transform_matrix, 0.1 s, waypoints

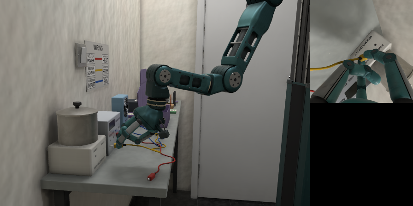R 544 271 871, 69 19 -70, 68 18 71, 21, tips 0 29 104, 13 7 150, -11 6 148. Base. Camera 363 1014 1130, 10 -98 -17, -99 -11 1
matrix: -0.256 0.680 0.687 0.544 0.967 0.177 0.185 0.271 0.005 0.711 -0.703 0.871; gripper: 0.021; thumb: 0.000 0.029 0.104; index: 0.013 0.007 0.150; middle: -0.011 0.006 0.148
base: 0.000 0.000 0.000

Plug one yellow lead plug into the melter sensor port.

matrix: -0.131 0.697 0.705 0.548 0.991 0.089 0.097 0.258 0.005 0.711 -0.703 0.873; gripper: 0.007; index: -0.003 -0.002 0.139; middle: 0.003 -0.002 0.139
